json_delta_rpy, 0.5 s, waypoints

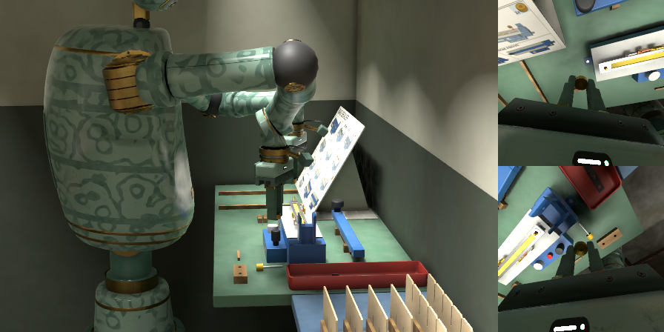R 337 -61 955, -1 -1 -100, -46 -89 1, 24. L 411 293 952, 0 1 -100, -46 -89 -1, 22. Base. Camera 208 -1718 1425, 4 98 -21, 100 -5 -1

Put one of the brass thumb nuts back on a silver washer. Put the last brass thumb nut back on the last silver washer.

{"right": {"position": {"x": 61.5, "y": 59.5, "z": -1.2}, "rotation": {"roll": 0.8, "pitch": -0.2, "yaw": 53.0}, "grip": 0.14}, "left": {"position": {"x": 1.5, "y": -37.3, "z": 0.6}, "rotation": {"roll": -0.4, "pitch": -0.4, "yaw": 55.5}, "grip": 0.13}, "base": {"forward": -0.1, "left": 0.0, "turn_left": 0.0}}
